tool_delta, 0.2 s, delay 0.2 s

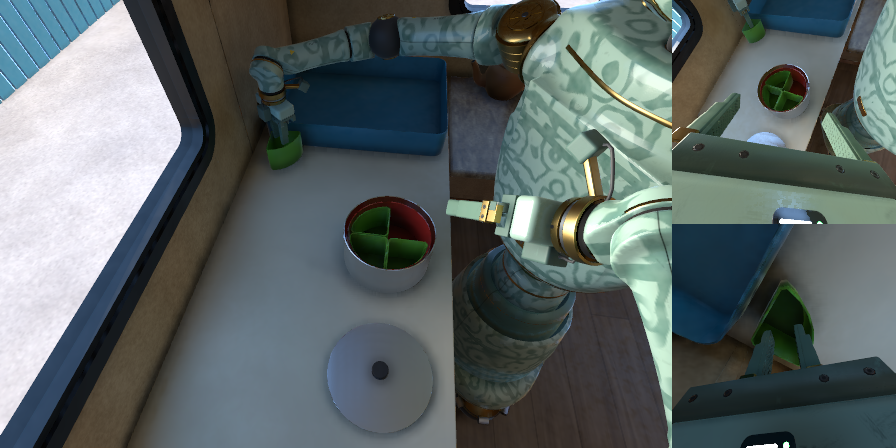R -178 671 810, -1 100 -1, 64 0 -77, 28. L 200 401 308, -32 67 67, 92 38 7, 110. Base. Camera 756, -3 80 60, 100 3 0

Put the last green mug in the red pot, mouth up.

R500500509500500500525 L500500500 B500500500
